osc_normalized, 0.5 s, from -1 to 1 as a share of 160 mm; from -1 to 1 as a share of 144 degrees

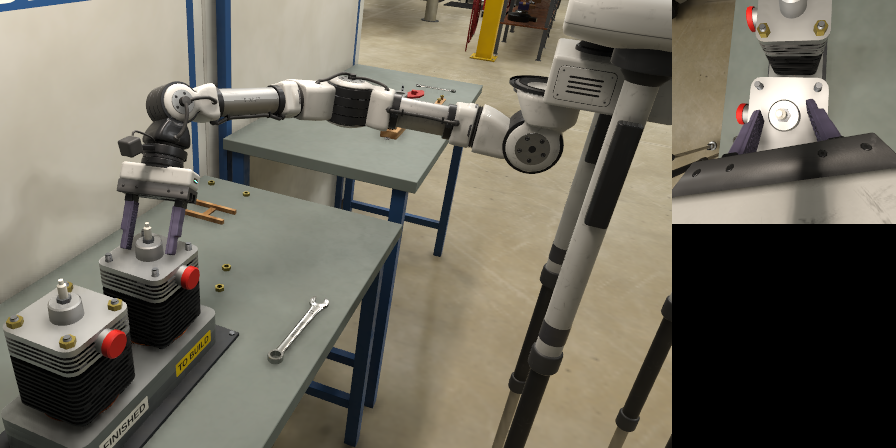R 750 491 226, -15 56 -82, 97 25 0, 60. Base. Camera 241 1099 695, 28 -83 -48, -93 -36 8

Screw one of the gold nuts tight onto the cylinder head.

[0.009, -0.040, 0.169, 0.000, 0.000, 0.000, -0.08, 0.000, 0.000, 0.000]
